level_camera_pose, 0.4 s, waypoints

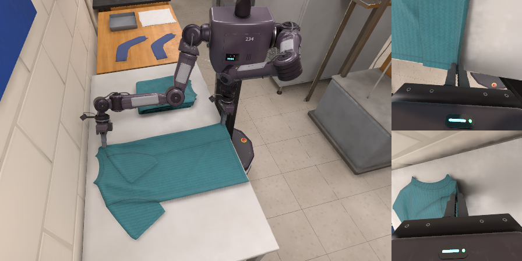R -470 956 717, -6 85 -52, -22 50 84, 3. L 142 956 870, -11 95 -29, -24 26 94, 4. Base. Camera 987, -1 76 65, 100 1 0
R382739429494585448478550584003 L536739467489595471476526594004 B500500500

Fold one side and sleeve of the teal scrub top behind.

R382740430495585448478550584026 L535740468489595471476526594026
